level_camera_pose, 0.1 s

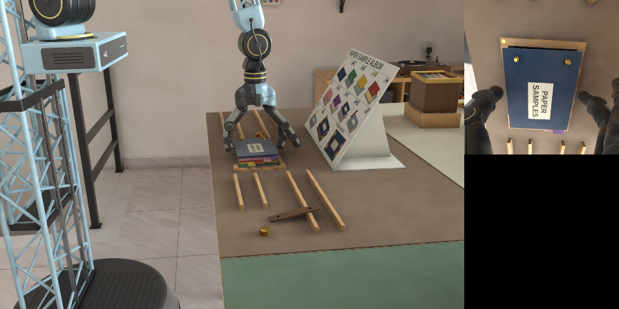R 53 405 1219, -1 100 -2, 100 1 8, 124, tips 0 -76 176, 30 113 166, 0 72 178, -30 113 166. Camera 448, -1 34 94, 100 3 0
R513601555499600498600501508124t500500500i500500500m500500500r500500500

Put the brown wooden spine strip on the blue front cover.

R513601555499600498600501508127t500499500i500509493m500501500r500511492
